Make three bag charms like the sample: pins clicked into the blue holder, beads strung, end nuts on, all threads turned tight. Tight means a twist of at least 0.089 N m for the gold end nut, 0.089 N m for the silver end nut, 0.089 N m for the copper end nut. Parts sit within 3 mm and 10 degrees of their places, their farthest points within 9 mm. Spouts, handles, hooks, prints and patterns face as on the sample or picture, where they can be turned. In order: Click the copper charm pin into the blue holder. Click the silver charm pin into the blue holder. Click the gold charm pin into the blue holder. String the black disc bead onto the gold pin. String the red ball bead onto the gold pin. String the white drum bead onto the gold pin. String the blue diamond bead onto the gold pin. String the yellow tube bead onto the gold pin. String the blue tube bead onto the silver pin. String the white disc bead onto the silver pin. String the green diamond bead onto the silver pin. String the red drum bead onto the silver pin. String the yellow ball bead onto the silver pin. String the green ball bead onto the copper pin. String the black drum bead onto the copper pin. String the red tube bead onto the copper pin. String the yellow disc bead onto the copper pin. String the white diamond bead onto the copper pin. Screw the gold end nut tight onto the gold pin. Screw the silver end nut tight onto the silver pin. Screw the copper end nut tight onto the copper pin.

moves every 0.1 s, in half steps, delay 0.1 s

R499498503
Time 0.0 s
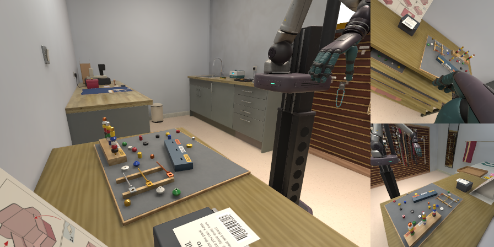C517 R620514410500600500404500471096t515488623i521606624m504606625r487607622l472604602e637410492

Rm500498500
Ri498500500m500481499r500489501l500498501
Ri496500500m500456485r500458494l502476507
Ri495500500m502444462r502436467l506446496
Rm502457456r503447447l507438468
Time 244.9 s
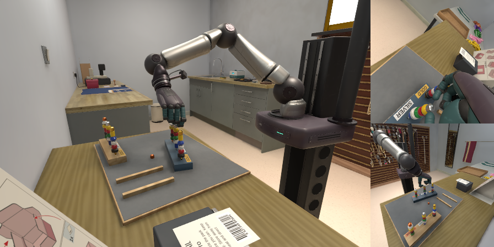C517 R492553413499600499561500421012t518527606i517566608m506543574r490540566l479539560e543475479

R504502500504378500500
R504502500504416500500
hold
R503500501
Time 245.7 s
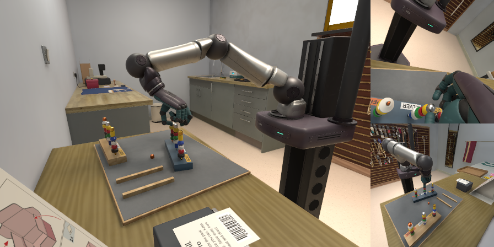C517 R492553413500600500599500486012t518527606i517566608m506543574r490540566l479539560e533486466

hold
Ri501495500
Ri500495500
Rt500501500i500495500
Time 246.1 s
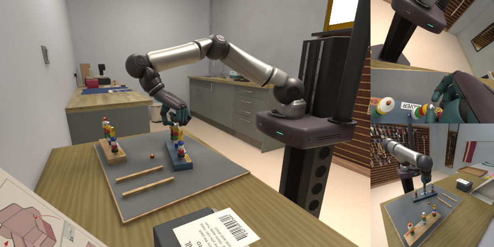C517 R492553413500600500599500486006t518532606i518562608m506543574r490540566l479539560e533486466

R501500502501508502500t500497500i501495500
R500500500501544502500
R500500500501586502500t501508496i502492495m500500499r500500499l500500499
R499498503498618501500t502519491i503486490m500500497r500500497l500500497
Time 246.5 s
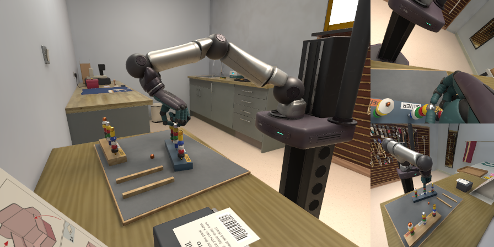C517 R492554413500600500598501479005t518530606i519557608m506543574r490540566l479539560e533485467

R500498504497630499500t503525486i504480484l501500497
R500498504497632499500i505479483m500500497r500500497
R499500503498632501500t503525485i506476482m500500497r500500497l501501498
R499500503498632501500i506476481m500500497l500500498
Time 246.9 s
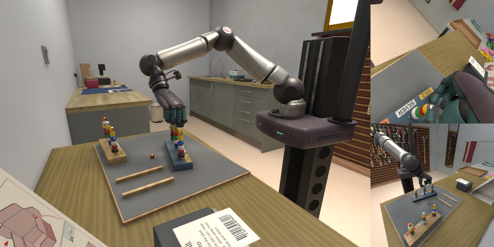C517 R492554413500600501559501419002t518533606i518558609m507543571r491540563l479539557e543475479

R500500504498632501500m500500497r500500497l500500498
R502502503498632501500t503524484m500500497r499500497l500500498
R503502505498630501500
R503502505499620503500m500500497r500501498l500501498
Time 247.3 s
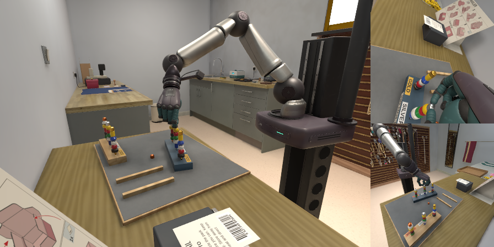C517 R491553413500600500484501401002t517533607i518558609m507543567r491540559l479540554e560460480

R503502505501606502500
R503502505501594502500
R502502503501582502500m500501498r499501499l500501498e555468402
R502502503499574503500
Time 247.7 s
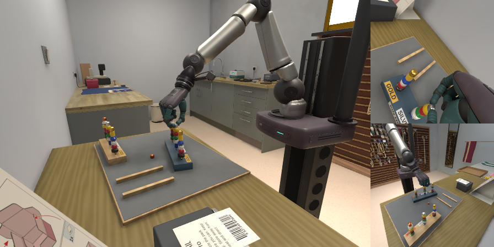C517 R492553414500600501426501433002t514534607i518558609m507543564r491541558l479541552e574450465

R504502503498568501500e541486413
R504502503500564500500r500501499e536492418
R504502503500564500500
R504502503503566501500e530504419
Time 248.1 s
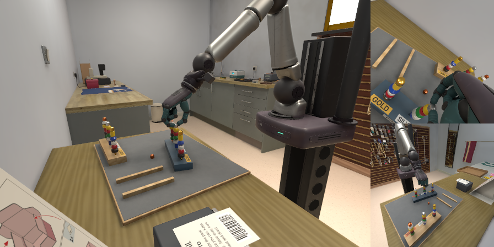C517 R492553414500600499405500470002t514534607i519558609m507544563r490542557l478542551e581447450

R504500503501568502500
R502500503501570502500
R502500503501566502500
R502500503503552501500
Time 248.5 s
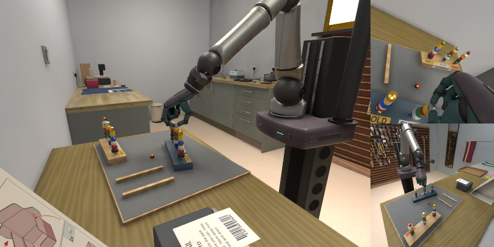C517 R492553414500600499400500509002t513534607i519557609m507544563r490542556l478542551e586447437

R502500503503536501500
R502500503502528499500t510523484m500501500r500501500
R502500503500524500500
R502500503500524500500
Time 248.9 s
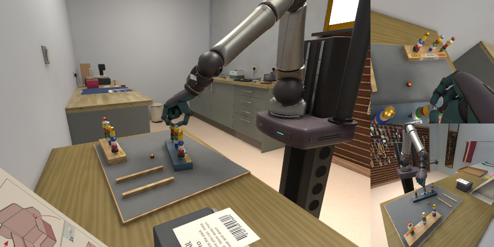C517 R492553414500600500406500535002t512534607i519557609m507545563r490542556l478542551e587449430

R504500503500524500500
R501498502500494500500
hold
hold
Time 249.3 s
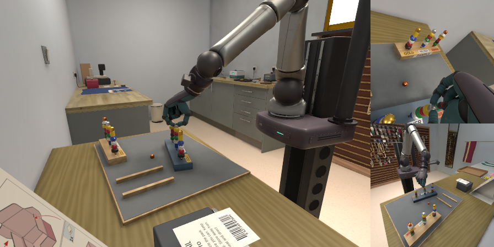C517 R492553414500600500411500545002t513534607i519557609m507545563r490543556l478542551e587450427

hold
hold
R501500502500514500500
R501500502500530500500
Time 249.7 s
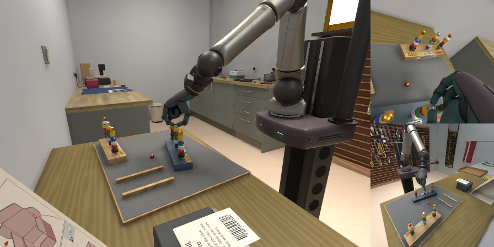C517 R492553414500600500408500539003t515534607i519557609m507545563r490543556l478542551e587450429

R501500502500540500500
R501500502500544500500
R504500503500544500500
R504500503500544500500
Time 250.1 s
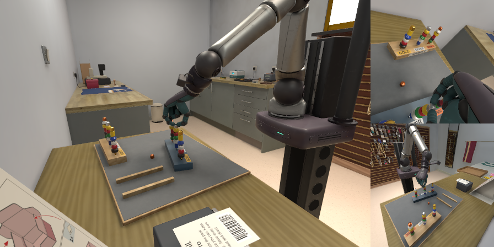C517 R492553414500600500417500556003t515534607i519557609m507545563r490543556l478542551e586452424

R504500503500544500500
R502500503500542500500t508524483
R501500502500530500500
hold
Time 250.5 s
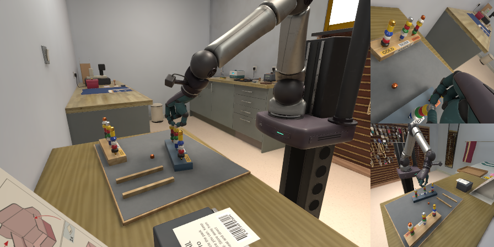C517 R492553414500600500435500576003t515534607i519557609m507545563r490543556l478542551e584455419

hold
hold
R502500503500512500500
R503500505500524500500
